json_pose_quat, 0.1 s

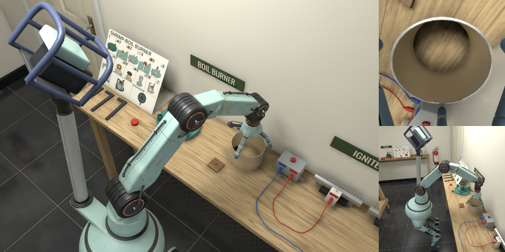R 533 -168 106, 1 0 -100, 100 1 1, 142, tips 0 -95 139, 82 47 139, -82 47 139. Base. Camera -353 -553 1330, 50 41 -76, 63 -77 0
{"arm": {"position": [0.533, -0.168, 0.106], "rotation": [0.003, 0.704, 0.710, 0.003], "gripper": 0.142, "thumb": [0.000, -0.095, 0.139], "index": [0.082, 0.047, 0.139], "middle": [-0.082, 0.047, 0.139]}, "base": [0.000, 0.000, 0.000]}

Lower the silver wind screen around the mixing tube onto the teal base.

{"arm": {"position": [0.532, -0.167, 0.100], "index": [0.082, 0.048, 0.139]}}
